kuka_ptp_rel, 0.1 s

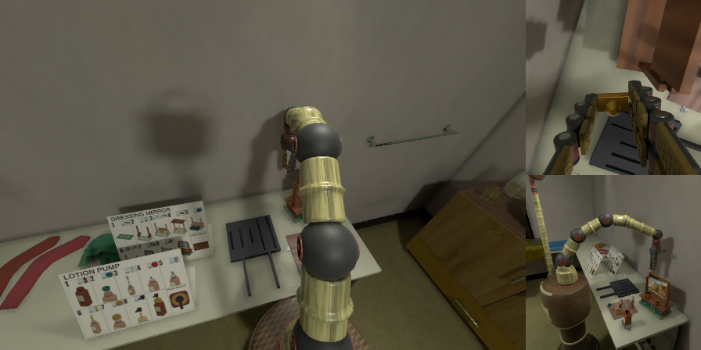R joints 33 34 18 61 0 66 -129, 641 -402 332, 0 0 -100, -100 -9 0, 34. Torso joints 318. Base. Head -33 43. Camera 49 140 1016, 61 -40 -69, -55 -84 0

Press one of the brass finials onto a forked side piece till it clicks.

PTP_REL {A1 1.63, A2 0.62, A3 -1.07, A4 -1.39, A5 0.12, A6 1.86, A7 -0.63}
GRIP(0.0)
